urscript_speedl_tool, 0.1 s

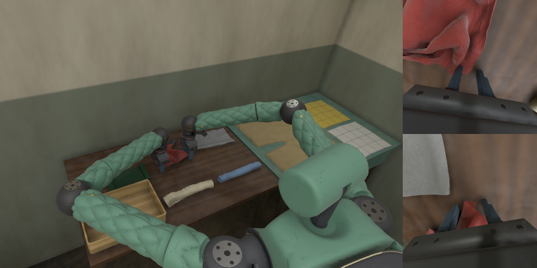R 5 1058 1163, 0 100 1, 48 1 -87, 53. L -134 1060 1050, 0 100 0, 48 0 -88, 32. Camera 1073, 5 62 79, 100 -7 0

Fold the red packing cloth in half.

speedl(in_tool([0.000, 0.000, 0.000, 0.00, 0.00, 0.00]), a=5) # right
rq_move(154) # right
speedl(in_tool([0.001, -0.016, 0.000, 0.00, 0.00, 0.00]), a=5) # left
rq_move(192) # left
